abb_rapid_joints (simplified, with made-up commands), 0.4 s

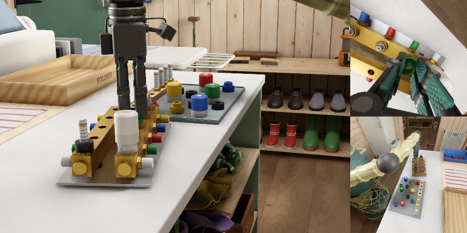R joints 113 -2 79 79 -65 -84 -118, 685 296 117, -1 1 -100, -26 96 1, 20. Torso joints 502. Camera 472 1144 350, 15 -95 -28, -99 -15 -2
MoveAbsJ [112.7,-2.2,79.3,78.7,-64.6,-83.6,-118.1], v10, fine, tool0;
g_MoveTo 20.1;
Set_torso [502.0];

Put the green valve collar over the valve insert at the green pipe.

MoveAbsJ [111.5,-2.1,78.7,79.4,-65.8,-82.5,-117.5], v50, fine, tool0;
g_MoveTo 0.0;
